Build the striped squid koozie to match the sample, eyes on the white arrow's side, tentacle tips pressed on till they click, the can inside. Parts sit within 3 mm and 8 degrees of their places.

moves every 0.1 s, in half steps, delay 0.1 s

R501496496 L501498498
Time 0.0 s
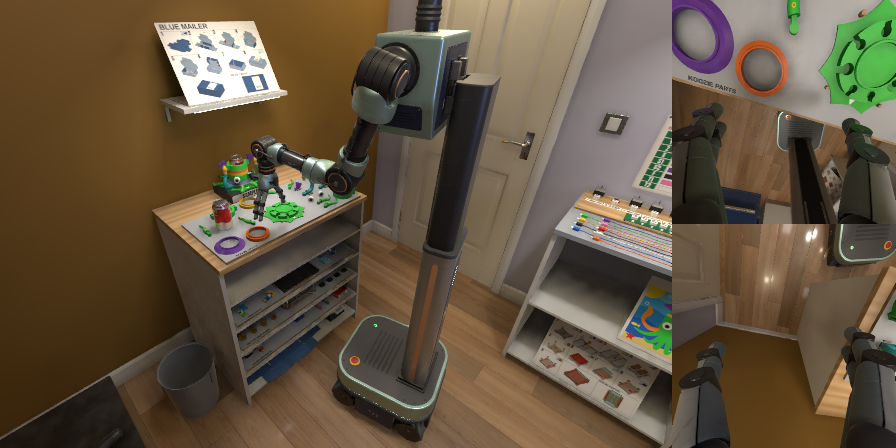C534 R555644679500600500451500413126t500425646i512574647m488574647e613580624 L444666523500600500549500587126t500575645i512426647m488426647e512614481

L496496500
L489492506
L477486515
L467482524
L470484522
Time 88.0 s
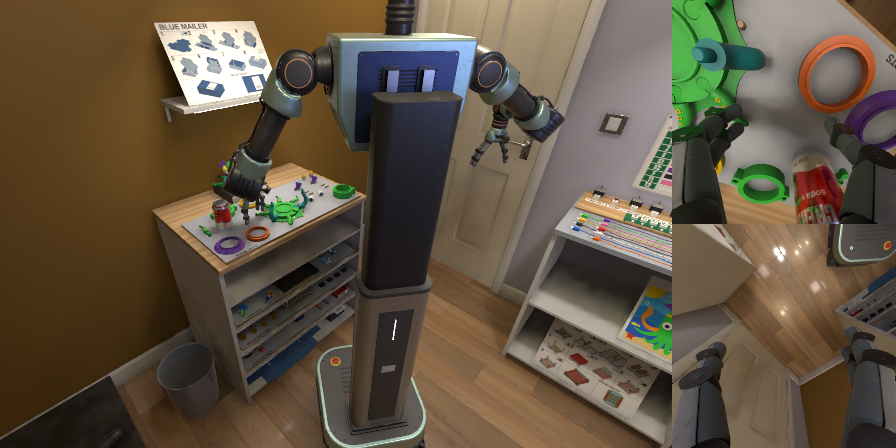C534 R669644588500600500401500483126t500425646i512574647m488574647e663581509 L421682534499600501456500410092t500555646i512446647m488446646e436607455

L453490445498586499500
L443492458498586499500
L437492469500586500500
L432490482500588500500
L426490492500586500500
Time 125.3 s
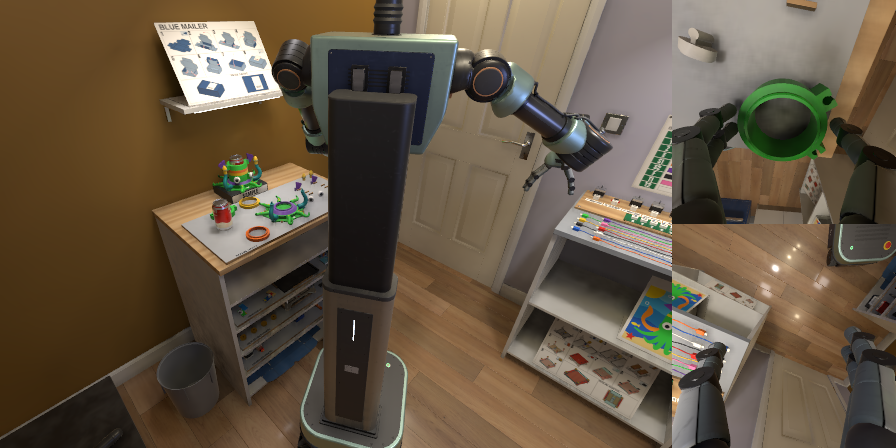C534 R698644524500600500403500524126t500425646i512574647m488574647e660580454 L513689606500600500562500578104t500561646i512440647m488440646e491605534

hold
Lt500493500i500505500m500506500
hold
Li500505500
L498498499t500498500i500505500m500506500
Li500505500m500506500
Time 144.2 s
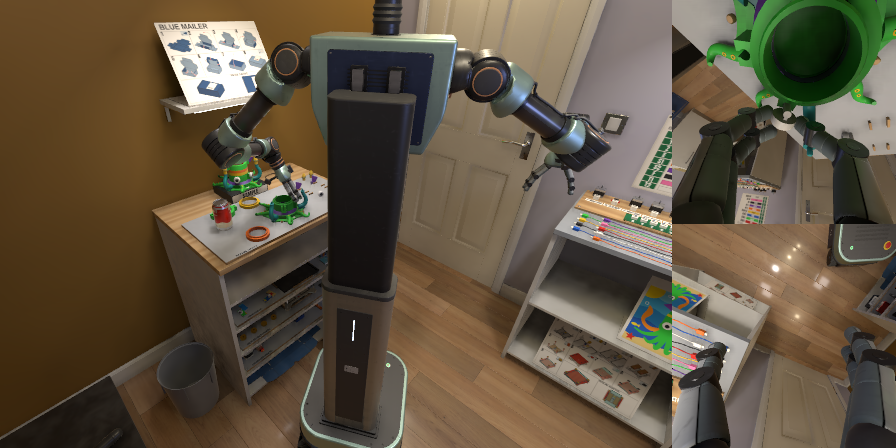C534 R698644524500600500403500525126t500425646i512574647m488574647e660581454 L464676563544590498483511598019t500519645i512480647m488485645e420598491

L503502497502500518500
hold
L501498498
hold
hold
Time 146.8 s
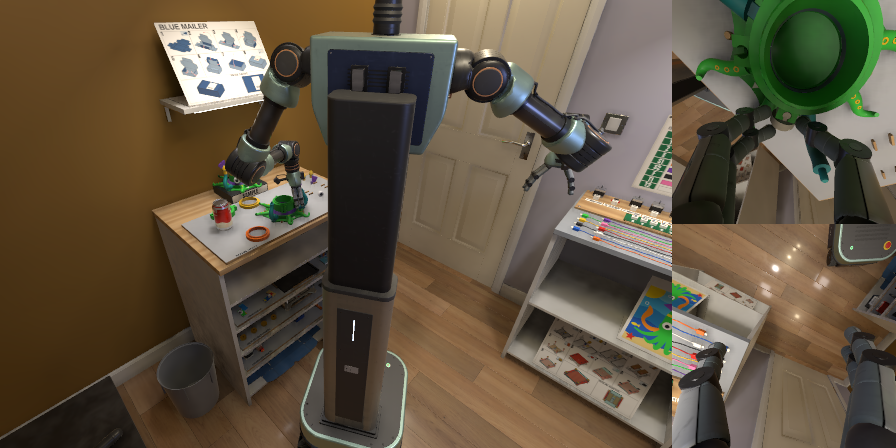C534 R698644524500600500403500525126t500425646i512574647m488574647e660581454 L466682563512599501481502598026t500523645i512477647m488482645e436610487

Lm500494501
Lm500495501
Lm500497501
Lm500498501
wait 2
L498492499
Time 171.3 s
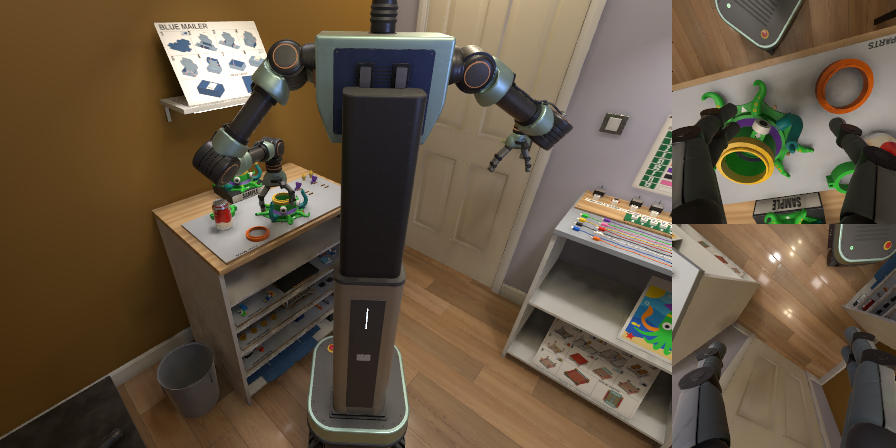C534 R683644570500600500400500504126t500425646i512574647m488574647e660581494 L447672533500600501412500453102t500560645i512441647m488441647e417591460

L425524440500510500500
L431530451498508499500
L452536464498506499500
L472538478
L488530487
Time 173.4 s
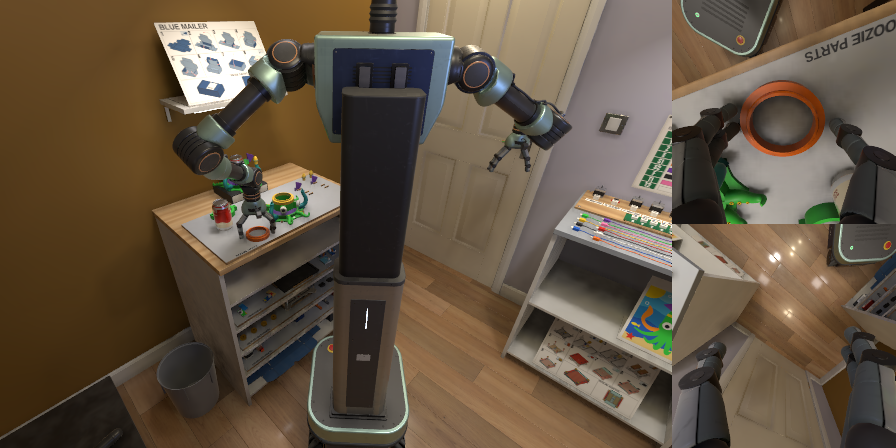C534 R683644570500600500400500504126t500425646i512574647m488574647e660581494 L429691519500600500408500460101t500559645i512442647m488442647e415586456

Li500505500m500504500
Lt500498500i500505500m500504500
Li500505500m500505500
Lt500499500i500505500m500505500
Lt500498500i500505500m500505500
Lt500497500i500505500m500505500
Lt500501500i500501500m500501500
Lt500495500i500504500m500504500
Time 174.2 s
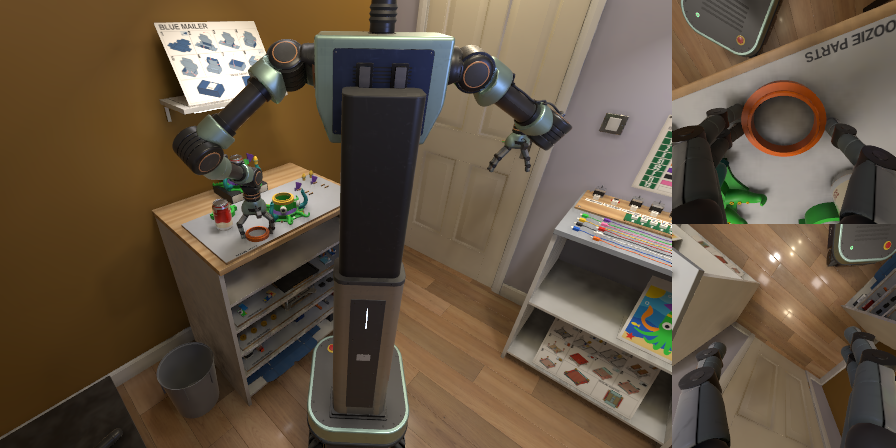C534 R683644570500600500400500504126t500425646i512574647m488574647e660581494 L429691519500600500408500460086t500553645i512450646m488450646e415586456

Lt500489500i500508500m500508500
Lt500485500i500510500m500510500
L500500500i500510500m500510500
Lt500485500i500513500m500513500
hold
Li500512500
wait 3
L499494497
L498486499
L496472499
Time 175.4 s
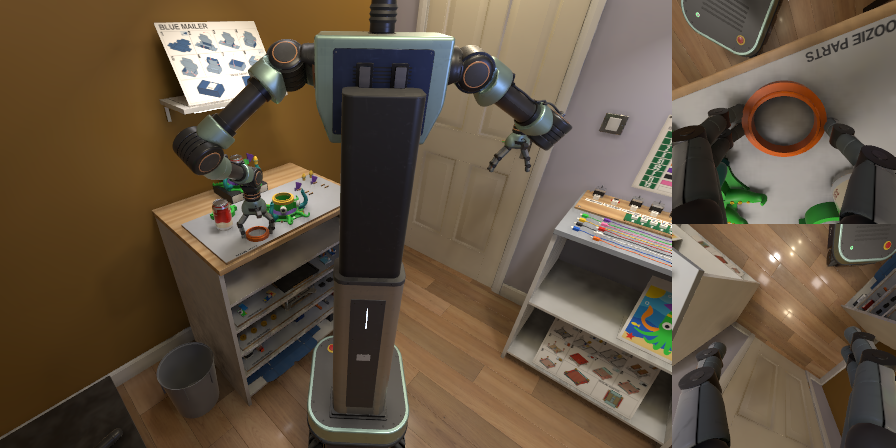C534 R683644570500600500400500504126t500425646i512574647m488574647e660581494 L429691519500600500408500460085t500553645i512451646m488451646e414585456

L498456499
L503440499
L509432499
L537448504
L569470510
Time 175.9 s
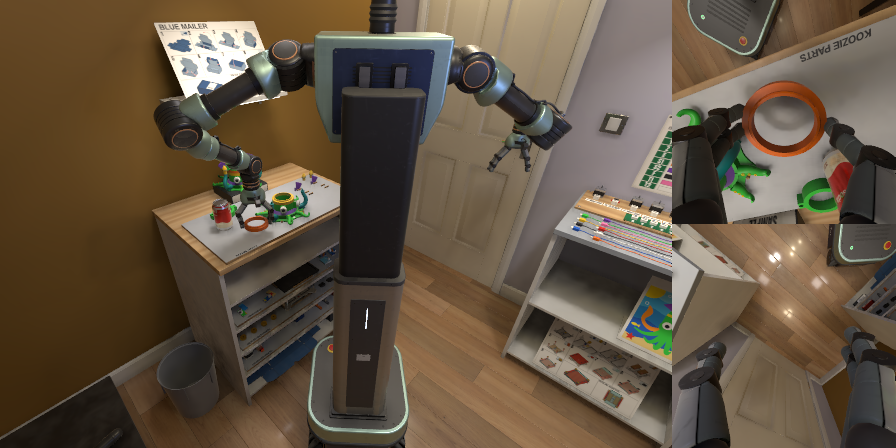C534 R682644570500600500400500504126t500425646i512574647m488574647e660581494 L431677520499600500408499461085t500553645i512451646m488451647e401569465

L584484511
L586488510
L586492517
L586492532
L580490547
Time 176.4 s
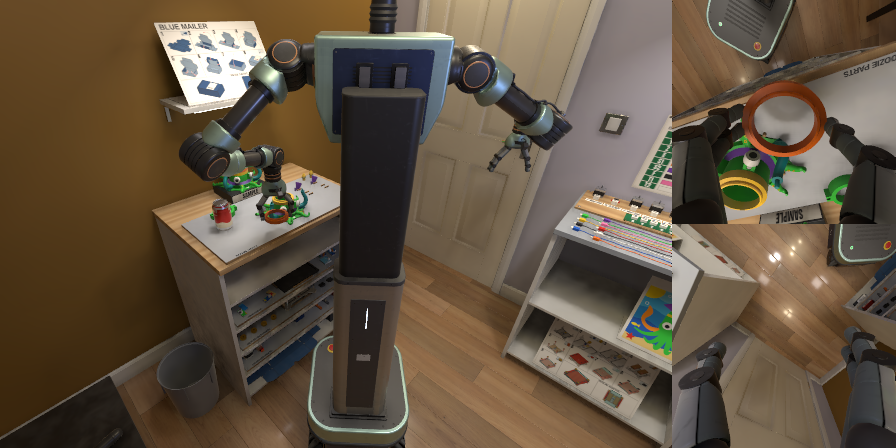C534 R683644570500600500400500504126t500425646i512574647m488574647e660581494 L454673524500600501408500460085t500553645i512451646m488451647e434599451

L551490567
L516488590
L479490597
L455490598503500499500
L447492585
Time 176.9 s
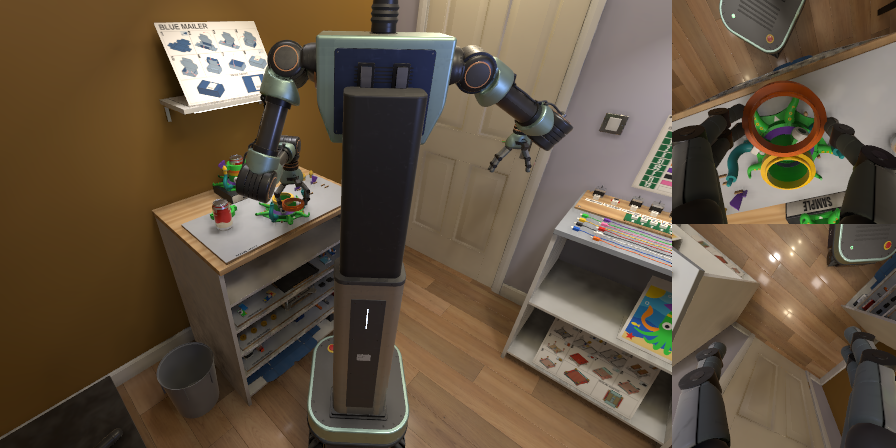C534 R683645570500600500400500504126t500425646i512574647m488574647e660581494 L460670546499600500408500460085t500553645i512451646m488451647e444613470

L455492570
L468494554
L476496538
L486500520
L491502512
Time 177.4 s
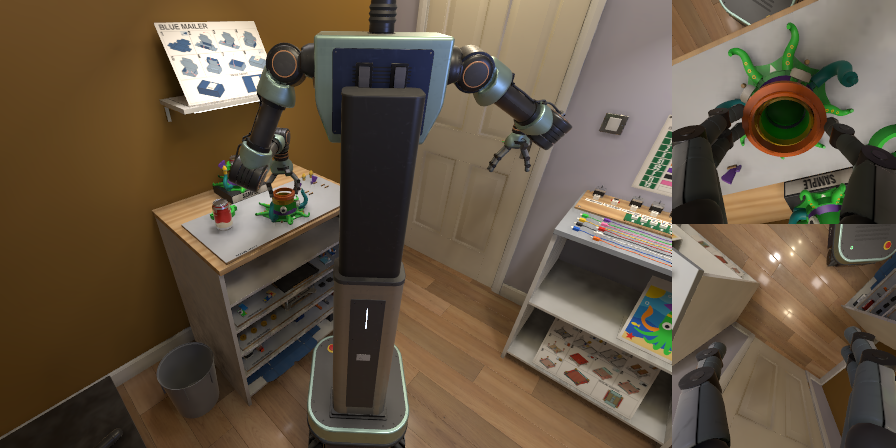C534 R683644570500600500400500504126t500425646i512574647m488574647e660581494 L450669563500600501408500460085t500553645i512451646m488451647e438613483

hold
hold
hold
hold
L498504499
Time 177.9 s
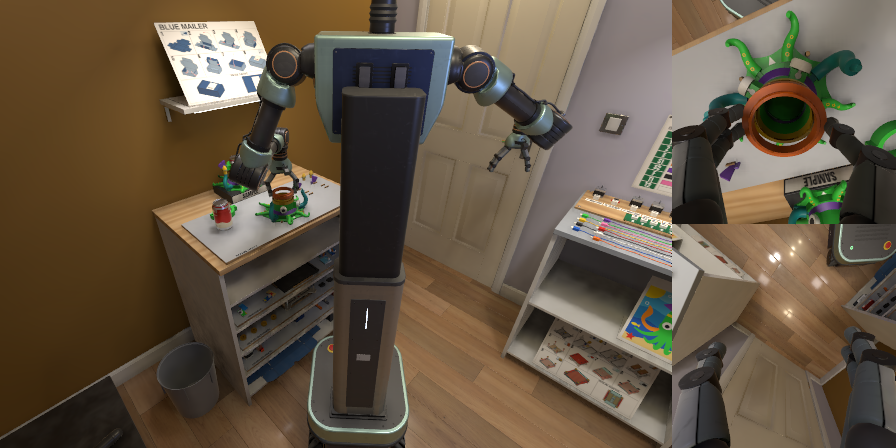C534 R683644570500600500400500504126t500425646i512574647m488574647e660581494 L450670564500600501408500460084t500553645i512451646m488451647e439613484

L496508499
L496508499
L498508499
L499506497
L499504497
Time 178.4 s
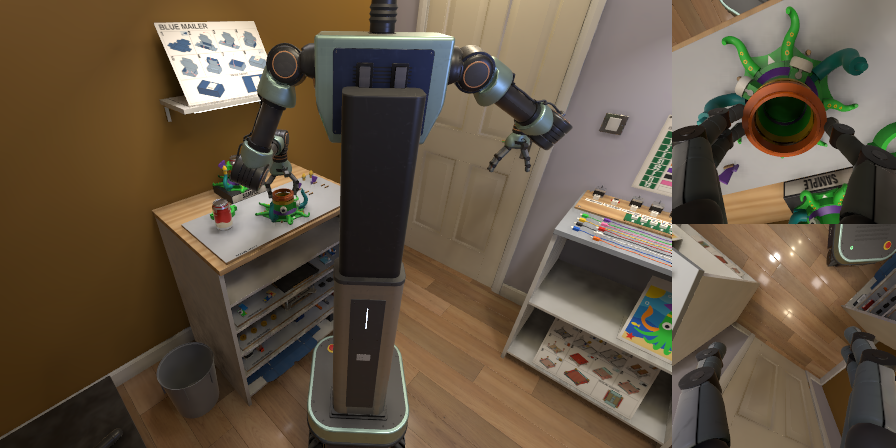C534 R683644570500600500400500504126t500425646i512574647m488574647e660581494 L449672564500600501408500460084t500553645i512451646m488451647e439613484

L499504497
hold
L498502499
L498502499
hold
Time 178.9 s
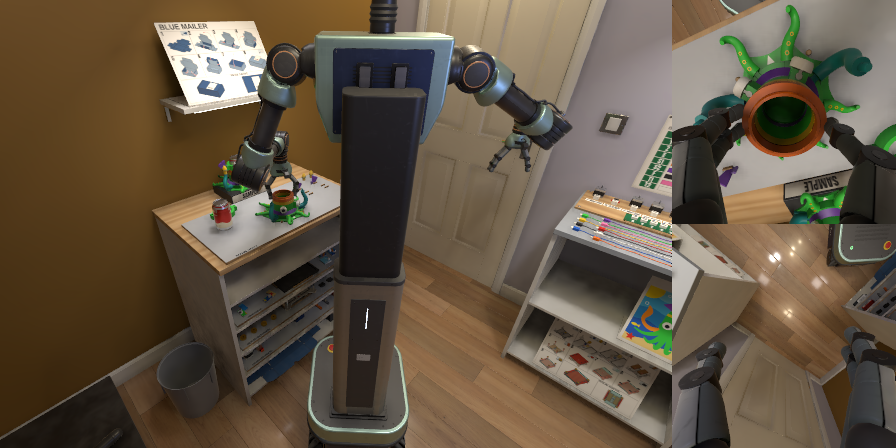C534 R683644570500600500400500504126t500425646i512574647m488574647e660581494 L449673564500600501408500460084t500552645i512451646m488451647e440613484

hold
L499500497t500492500i500506500m500506500
Lt500499500i500501500m500501500
Lt500502500i500498500m500498500
Lt500503500i500497500m500497500
Lt500503500i500496500m500496500
Lt500505500i500494500m500494500
Lt500503500
Lm500497500
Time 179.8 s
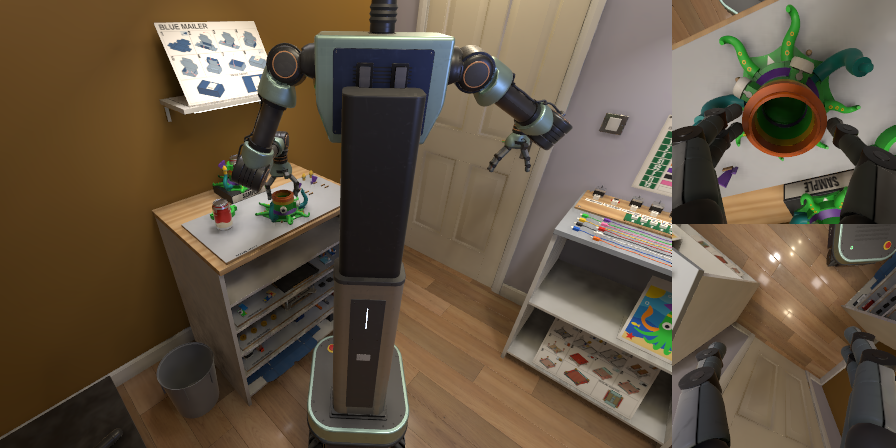C534 R683644570500600500400500504126t500425646i512574647m488574647e660581494 L449673564500600501408500460098t500559645i512444647m488444647e440613484

hold
hold
Lt500499500
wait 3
L498492499
L496484499
L486472497499502502500
L474466494497504501500
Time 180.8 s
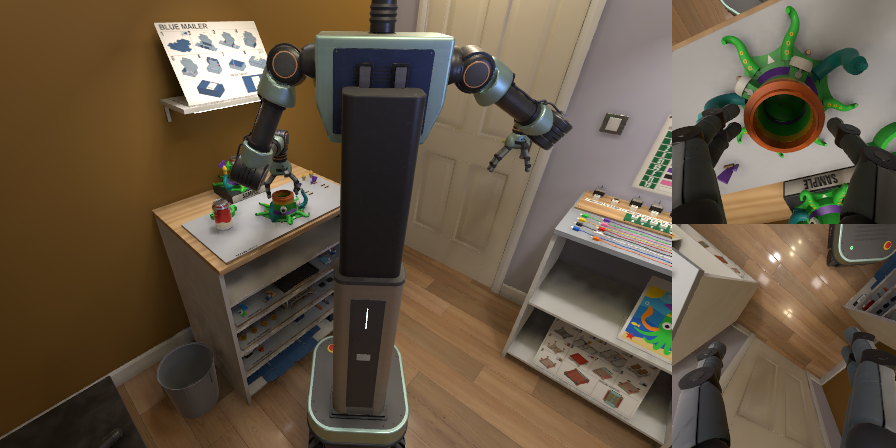C534 R683644570500600500400500504126t500425646i512574647m488574647e660581494 L448670564499600501408500461097t500558645i512444646m488443647e437612484

L455470495498508499500
L432480493501514498500
L409494490501524498500
L389502488500532500500
L378506488500540500500
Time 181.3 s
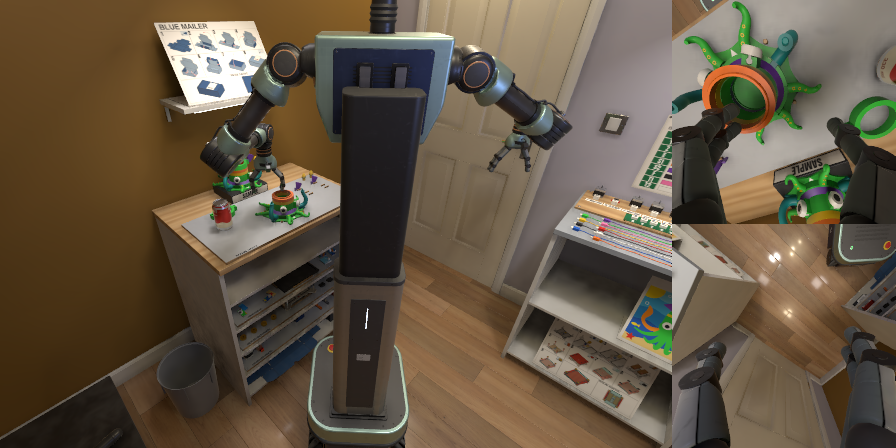C534 R682644570500600500400500504126t500425646i512574647m488574647e660581494 L428666562499600501402500478097t500557645i512444646m488443647e415596484

L376506488500544500500
L382506488500542500500
L392508490500536500500
L407512489500530500500
L424516491500524500500
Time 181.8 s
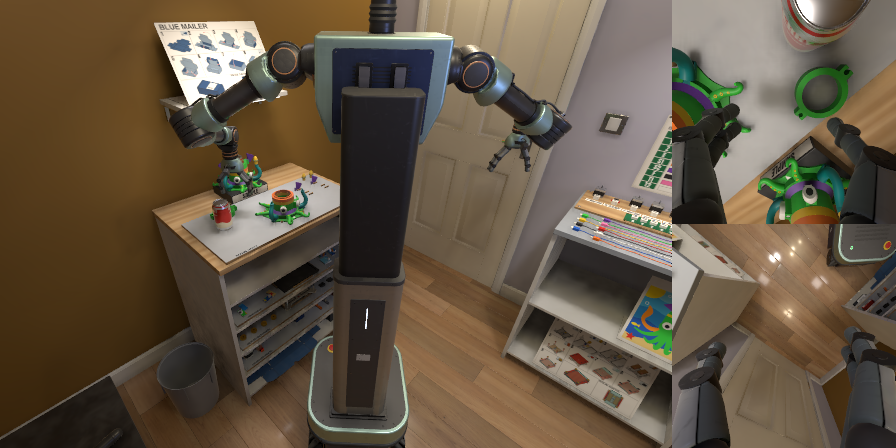C534 R682644570500600500400500504126t500425646i512574647m488574647e660581494 L397669559500600500401500514097t500557645i512444646m488443647e402579486

L440528494499518502500
L453540494501514503500
L467550496
L480552496500502500500
L491542496
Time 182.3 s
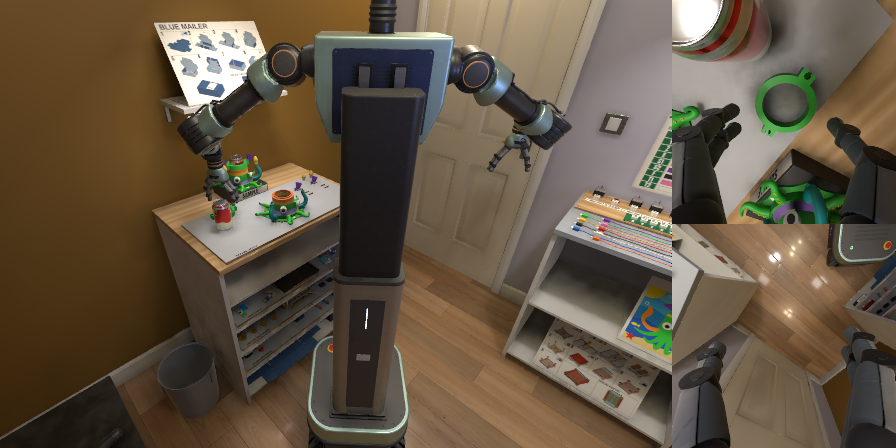C534 R682644570500600500400500504126t500425646i512574647m488574647e660581494 L385680558501600500403501524097t500557645i512444646m488443647e408588490

L499526497
L501512498
hold
hold
L501508496t500503500i500497500m500497500
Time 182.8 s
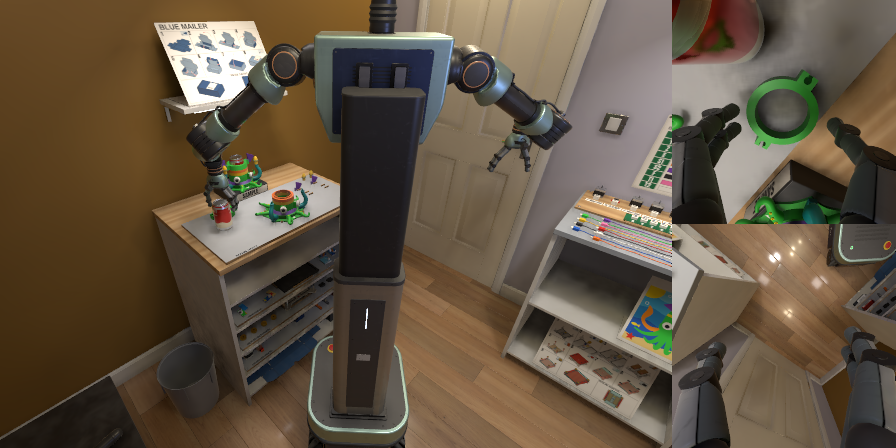C534 R682644570500600500400500504126t500425646i512574647m488574647e660581494 L385684558500600500403500524097t500557645i512444646m488443647e410591491

L501518496
L501524498502502501500
L498524499
L499520497
L499512497
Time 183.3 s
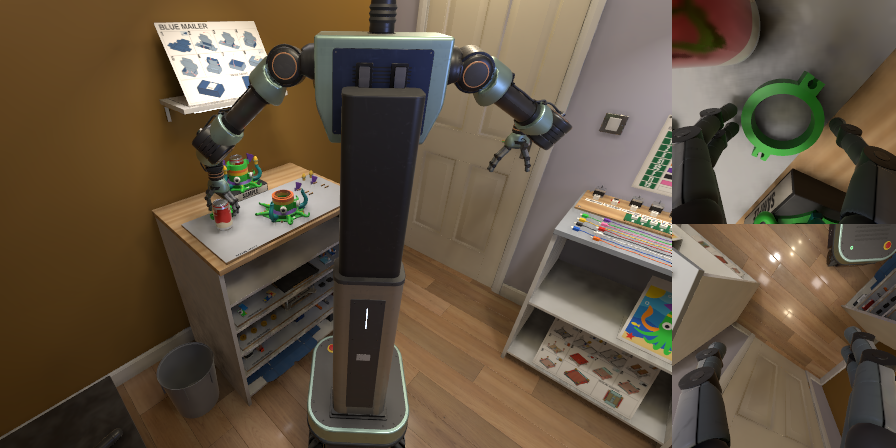C534 R682644570500600500400500504126t500425646i512574647m488574647e660581494 L385690558500600500403500525102t500560645i512441647m488441647e414595493

hold
L501500498
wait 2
Lt500493500i500505500m500505500
hold
Li500505500m500505500
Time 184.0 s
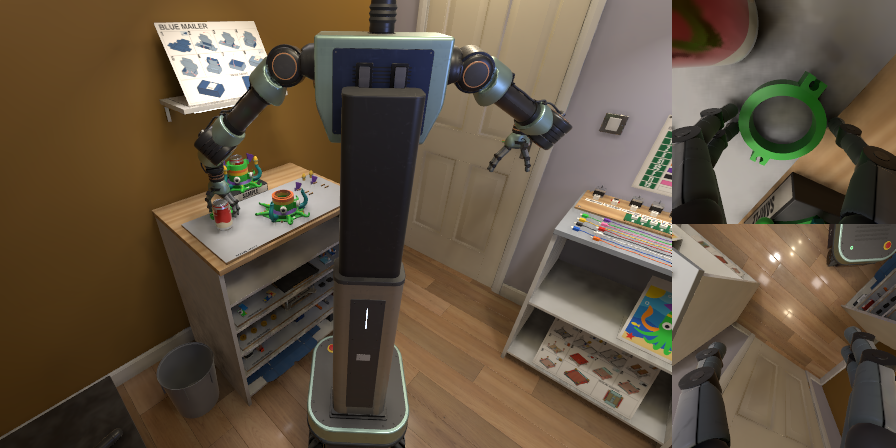C534 R682644570500600500400500504126t500425646i512574647m488574647e660581494 L385691558500600501403500525094t500555645i512444646m488444647e414595493

Lt500498500i500505500m500505500
Li500505500m500505500
Lt500499500i500505500m500505500
Lt500498500i500505500m500505500
Lt500497500i500505500m500505500
Lt500498500i500502500m500502500
Lt500492500i500505500m500505500
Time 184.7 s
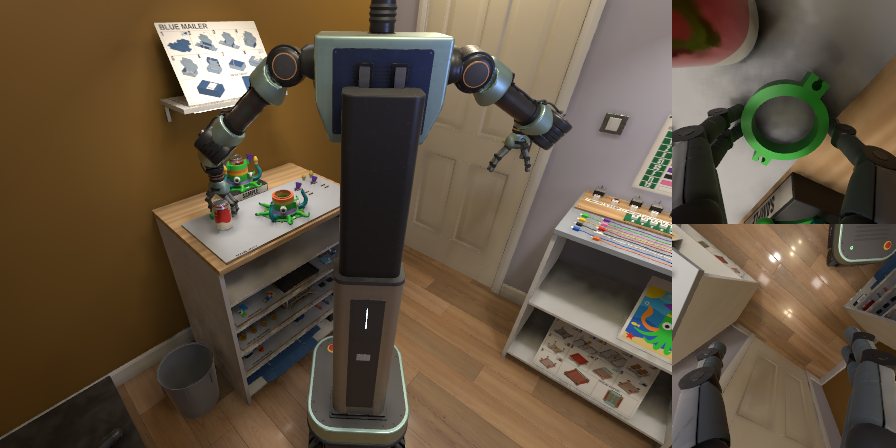C534 R682644570500600500400500504126t500425646i512574647m488574647e660581494 L385691558500600501403500525084t500552645i512452646m488451646e414595493

Lt500487500i500509500m500509500
Lt500486500i500511500m500510500
Lt500485500i500513500m500513500
Lt500485500
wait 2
L499494497
L499484497
L498468499
L500450500
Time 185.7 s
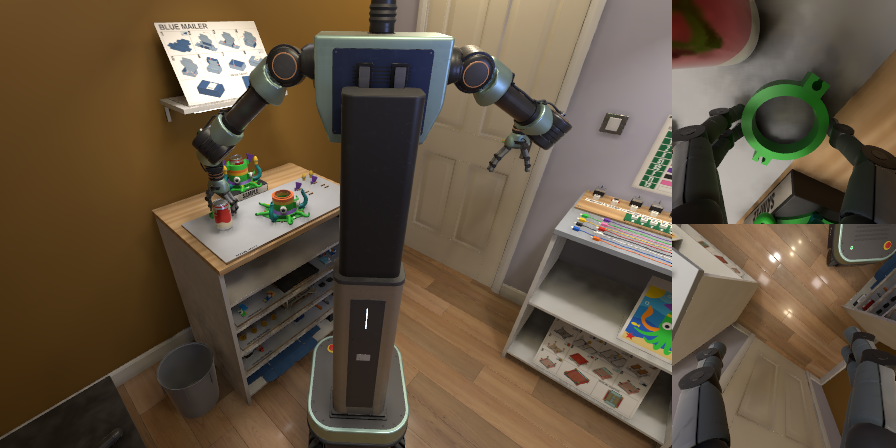C534 R682644570500600500400500504126t500425646i512574647m488574647e660581494 L385688558500600501403499525083t500552645i512452647m488452647e412593491

L507426498
L518410498
L547418501
L578440505
L603464506
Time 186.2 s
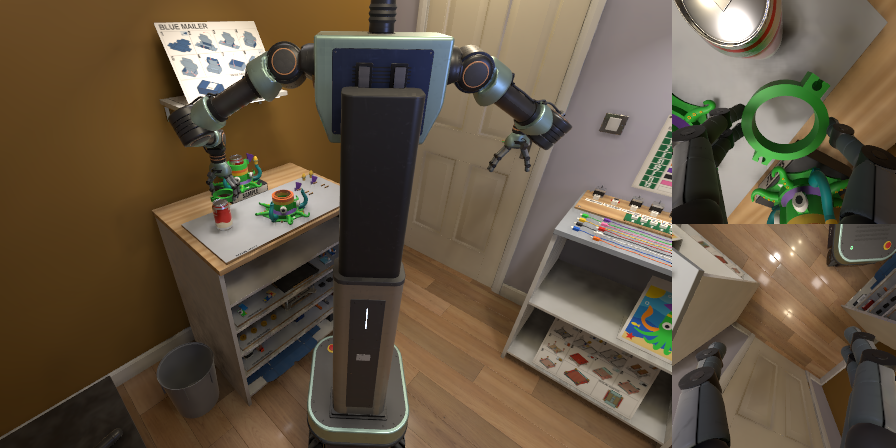C534 R682644570500600500400500504126t500425646i512574647m488574647e660581494 L395668559499600501403499525083t500552645i512452647m488452647e401577486

L616482507
L617492509
L615496509
L617496509
L608496508
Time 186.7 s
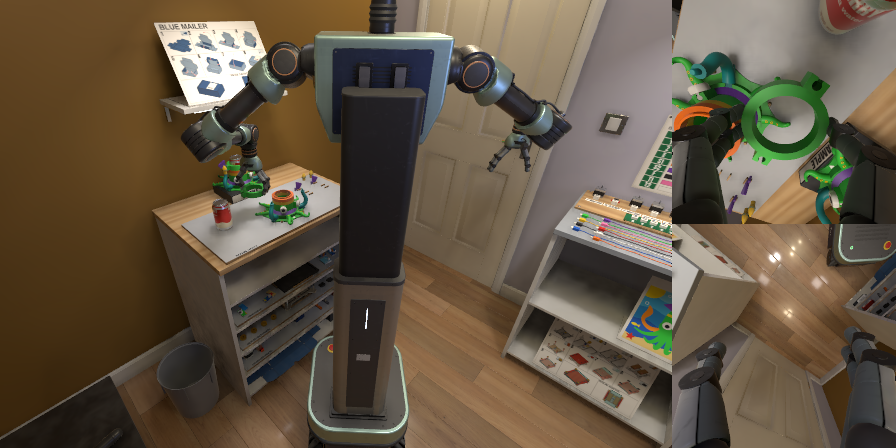C534 R682644570500600500400500504126t500425646i512574647m488574647e660581494 L427666562499600501403499525083t500552645i512452647m488452647e414595484

L597496506
L584498505
L563500503
L544500502
L526502500
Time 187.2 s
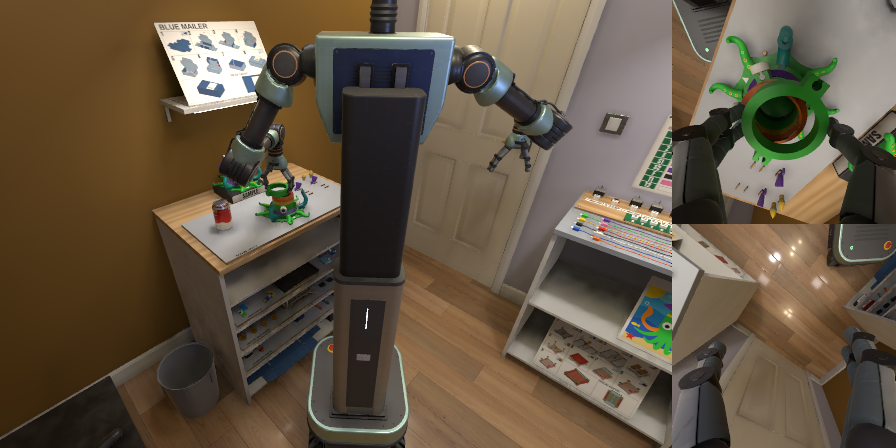C534 R683644570500600500400500504126t500425646i512574647m488574647e660581494 L447666564499600501403499525083t500552645i512452647m488452647e434611485

L513504499
L504502500
hold
hold
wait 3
L497500497
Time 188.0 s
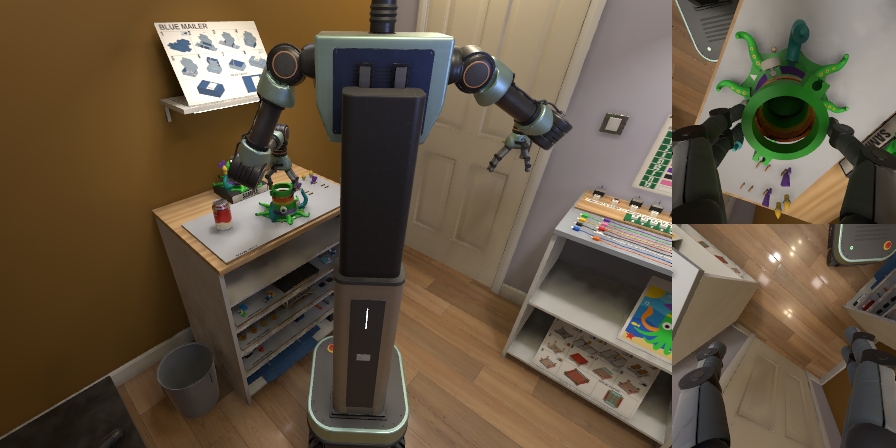C534 R683644570500600500400500504126t500425646i512574647m488574647e660581494 L449666564500600501403499525083t500552645i512452647m488452647e437612485

hold
hold
hold
L499502497
L498506499
L498506499
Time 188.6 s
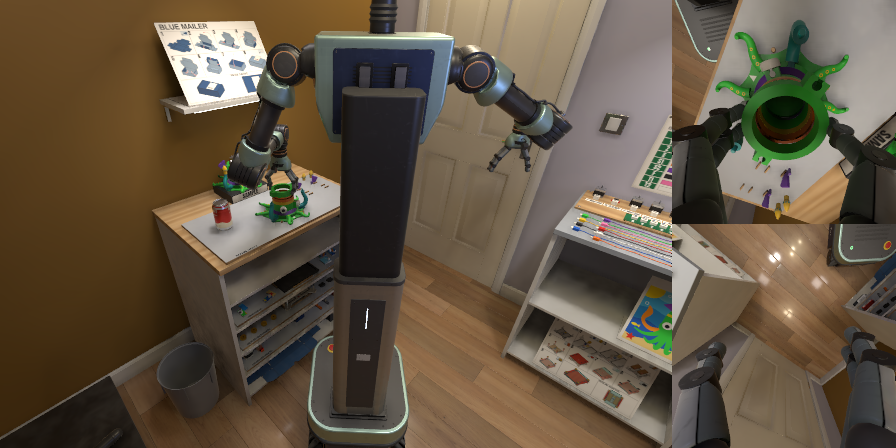C534 R683644570500600500400500504126t500425646i512574647m488574647e660581494 L449667564500600500403500525083t500552645i512452647m488452647e437612485

L498504499
L499506497
L499506497
L499504497
hold
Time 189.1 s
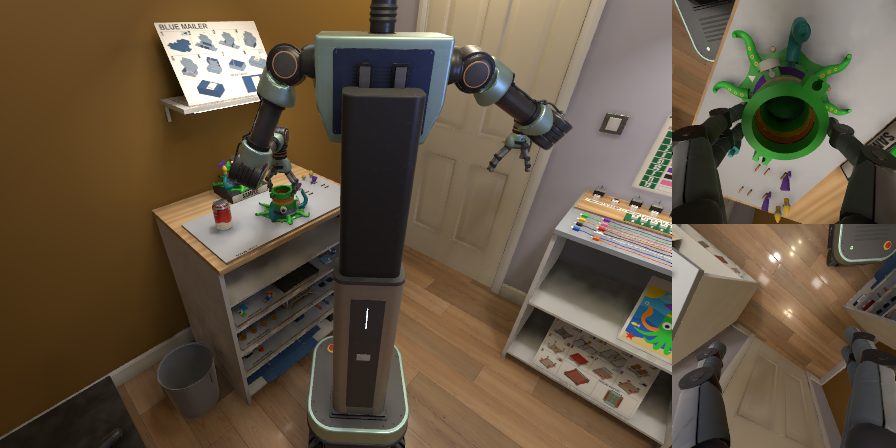C534 R683644570500600500400500504126t500425646i512574647m488574647e660581494 L449669564500600501403500525083t500552645i512452647m488452647e438613485

L497502497
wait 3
L498502499t500492500i500506500m500506500
Lt500501500i500501500m500500501
Lt500502500i500498500m500498500
Lt500503500i500497500m500497500
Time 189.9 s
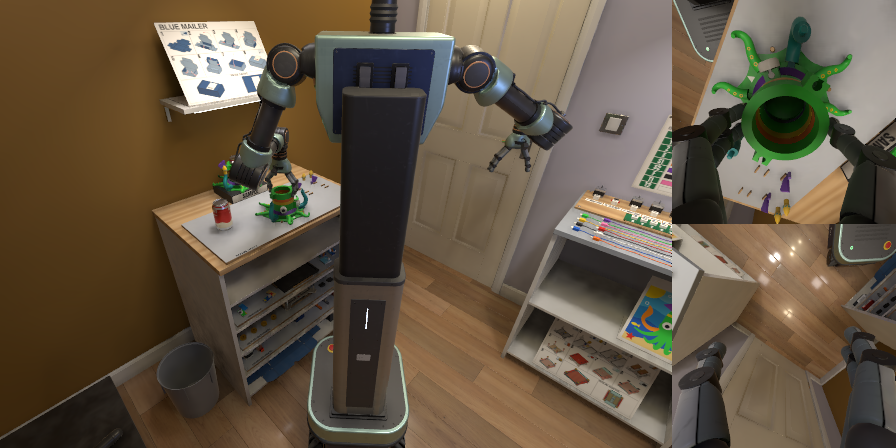C534 R683644570500600500400500504126t500425646i512574647m488574647e660581494 L449670564500600501403499525086t500554645i512451646m488450647e438613484

L498500499t500503500i500496500m500496500
Lt500504500i500494500m500495500
Lt500502500
hold
Lt500499500
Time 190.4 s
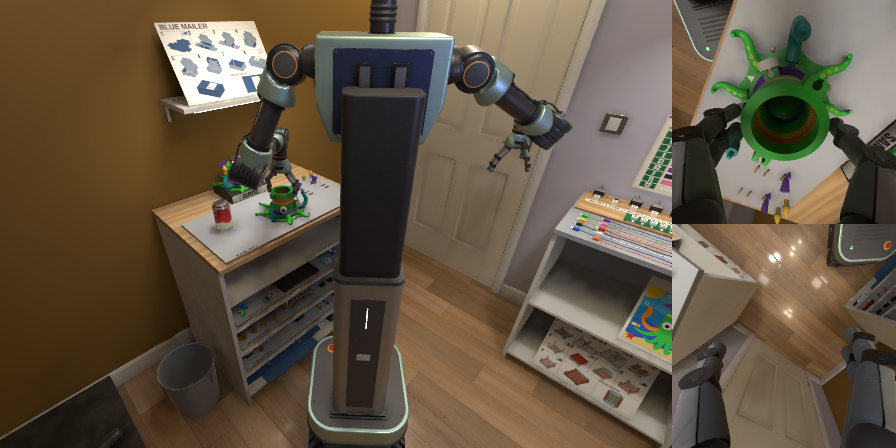C534 R683644570500600500400500504126t500425646i512574647m488574647e660581494 L449670564500600501403500525095t500557645i512445647m488445647e438613484

hold
L499494497
L499486497
L499474497
L499460497
L498458499
